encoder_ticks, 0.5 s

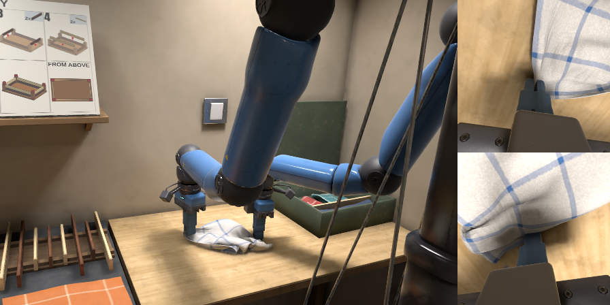R joints -29 14 76 0 -90 -51, 463 -4 14, 0 -1 -100, 99 -17 0, 0. L joints -3 18 73 2 -90 -76, 542 185 26, 0 -3 -100, -98 -19 0, 3. Torso joints 755. Base. Camera -424 577 549, 85 -45 -26, -45 -89 5
1716,2206,2910,2042,1021,1466,0,2014,2249,2874,2067,1023,1183,3,755,0,0,2048

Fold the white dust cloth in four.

1716,2206,2907,2042,1024,1466,0,2078,2254,2870,2077,1019,1025,3,755,0,0,2048
